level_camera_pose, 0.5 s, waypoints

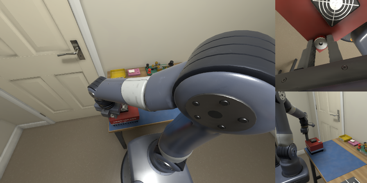R -129 517 236, 0 100 0, 98 1 -21, 25. Base. Camera 624, 0 80 60, 100 0 0
R468629309500600500598501479025 B500500500

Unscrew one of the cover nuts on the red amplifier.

R468629309501600500571499570040
